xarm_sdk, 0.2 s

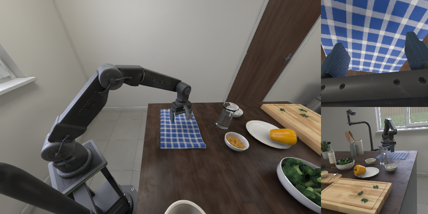R 505 -199 69, 0 0 -100, -91 42 0, 94. Camera 83 -440 492, 59 55 -59, 69 -73 0
arm.set_servo_cartesian([505.1, -198.9, 68.9, -179.8, 0.1, -114.8])
arm.set_gripper_position(850)

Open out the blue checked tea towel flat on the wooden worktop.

arm.set_servo_cartesian([506.6, -198.9, 43.8, -179.8, 0.1, -114.9])
